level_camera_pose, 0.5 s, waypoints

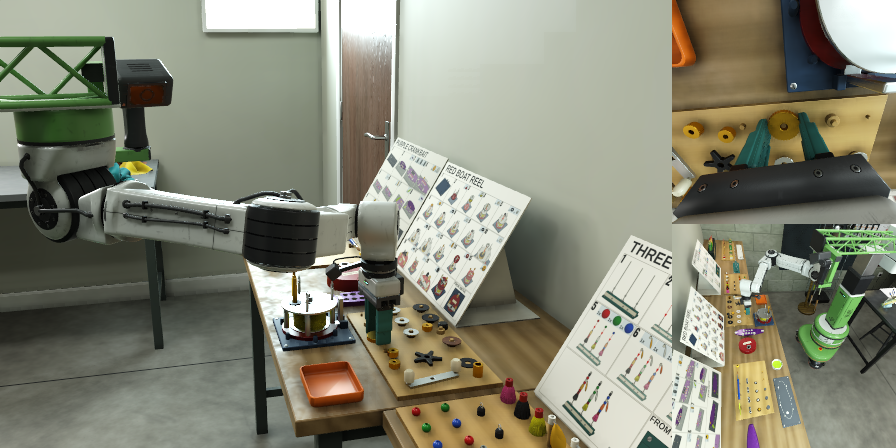R 78 541 1136, 0 100 0, -33 0 95, 41. Base. Camera 564, 0 27 96, 100 1 0
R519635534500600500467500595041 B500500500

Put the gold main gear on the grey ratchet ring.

R517623535500600500467500594031
